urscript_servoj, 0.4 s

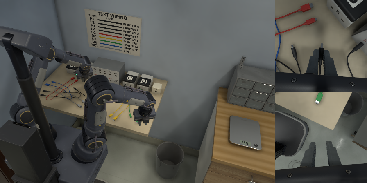R joints 55 -9 13 125 -1 48 -73, 274 -386 135, 18 11 -98, 50 -87 0, 22. L joints -27 49 -17 86 -41 47 90, 582 148 68, 29 31 -90, 73 -68 0, 9. Torso joints 516. Base. Camera -548 -595 1116, 72 21 -66, 31 -95 3
servoj([0.9569, -0.1641, 0.2196, 2.1761, -0.0247, 0.8300, -1.2714]) # right
rq_move(205) # right
servoj([-0.4757, 0.8610, -0.2953, 1.5026, -0.7223, 0.8147, 1.5678]) # left
rq_move(234) # left
set_torso([0.516])
set_base([0.000, 0.000, 0.0000])

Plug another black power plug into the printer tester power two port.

servoj([0.9573, -0.1620, 0.2197, 2.1774, -0.0254, 0.8266, -1.2713]) # right
servoj([-0.3703, 0.8575, -0.1053, 1.4703, -0.8007, 0.6717, 1.0910]) # left
rq_move(254) # left
set_base([0.000, 0.000, 0.0001])
